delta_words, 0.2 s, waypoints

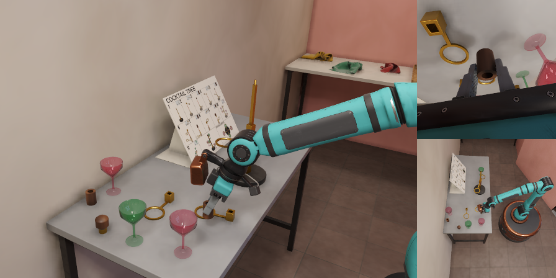R 27 625 888, -40 91 8, -20 0 -98, 30. Camera 707, 2 42 91, 100 -4 0

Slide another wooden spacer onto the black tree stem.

R right 16 up 58 away 35 cw 7 close 3
